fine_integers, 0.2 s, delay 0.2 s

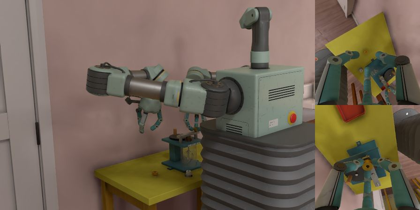R 474 -129 182, 0 0 -100, -62 78 0, 21, tips 0 -18 147, 17 10 146, -16 9 146. L 454 179 247, 40 -3 -92, 92 4 40, 45, tips 0 31 146, 26 -15 147, -27 -16 147. Base. Camera -829 1146 661, 76 -62 -20, -63 -77 -3
47434,-12910,18180,10389,-29645,75,2146,0,-1820,14666,1661,1011,14602,-1610,920,14647,45413,17917,24704,19479,20154,3727,4536,0,3056,14633,2648,-1548,14673,-2655,-1562,14671,0,0,0

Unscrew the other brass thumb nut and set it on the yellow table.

47440,-12936,18304,23572,-20757,68,661,0,-846,14213,694,399,14114,-512,237,14069,45420,17923,24800,19478,20155,3725,4530,0,3066,14632,2663,-1545,14668,-2661,-1575,14665,3,-1,0
